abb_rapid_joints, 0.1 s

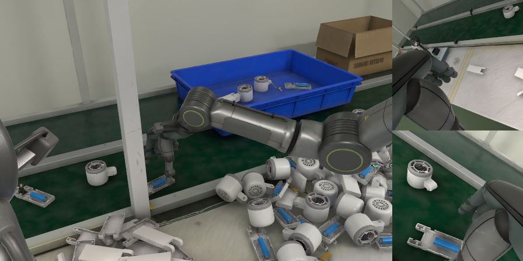R joints 35 16 70 -1 -69 45, 808 -358 50, 11 14 -98, 82 -57 1, 67, tips 18 -2 148, 18 114 151, 7 52 89, -12 48 78, -25 46 71. L joints 45 19 103 17 -109 16, 729 266 303, 0 0 -100, -100 0 0, 114, tips 18 13 147, 25 -124 148, 5 -125 149, -15 -125 145, -33 -123 122. Torso joints 763. Camera 424 384 630, 30 -82 -49, -94 -33 -2
T_ROB_R: MoveAbsJ [34.7,16.1,70.0,-0.5,-68.9,44.6], vmax, fine, tool0;
T_ROB_R: g_MoveTo 67.2;
T_ROB_R: Set_thumb [18.0,-1.9,148.2];
T_ROB_R: Set_index [18.2,114.2,150.7];
T_ROB_R: Set_middle [7.4,52.0,88.6];
T_ROB_R: Set_ring [-11.6,48.1,78.4];
T_ROB_R: Set_little [-25.1,46.3,70.7];
T_ROB_L: MoveAbsJ [45.0,19.2,103.2,16.5,-109.1,15.8], vmax, fine, tool0;
T_ROB_L: g_MoveTo 114.2;
T_ROB_L: Set_thumb [17.9,12.6,147.0];
T_ROB_L: Set_index [25.1,-124.1,148.4];
T_ROB_L: Set_middle [4.7,-124.5,149.1];
T_ROB_L: Set_ring [-14.9,-125.3,144.7];
T_ROB_L: Set_little [-33.4,-123.0,122.4];
Set_torso [762.7];

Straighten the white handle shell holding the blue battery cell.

T_ROB_R: MoveAbsJ [34.7,16.1,69.9,-0.3,-69.1,43.5], vmax, fine, tool0;
T_ROB_R: g_MoveTo 66.1;
T_ROB_R: Set_thumb [18.0,2.7,148.2];
T_ROB_R: Set_index [18.2,119.9,149.4];
T_ROB_R: Set_middle [6.9,52.2,88.3];
T_ROB_R: Set_ring [-12.5,48.1,78.5];
T_ROB_R: Set_little [-25.5,46.4,70.8];
